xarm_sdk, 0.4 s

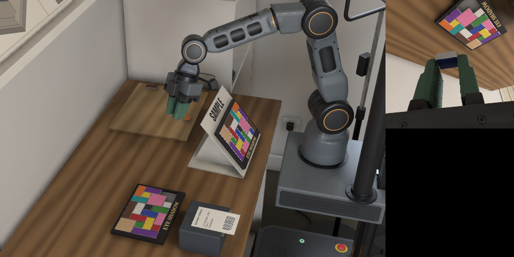R 484 201 246, 20 30 -93, -83 56 0, 22. Base. Camera 110 1479 1111, 20 -80 -57, -97 -25 1
arm.set_servo_cartesian([484.1, 200.8, 245.7, 179.8, 20.8, -124.2])
arm.set_gripper_position(201)
base.move(0.0, 0.0, 0.0)

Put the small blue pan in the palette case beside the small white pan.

arm.set_servo_cartesian([477.8, 277.5, 172.4, 179.6, 21.0, -102.9])
arm.set_gripper_position(3)
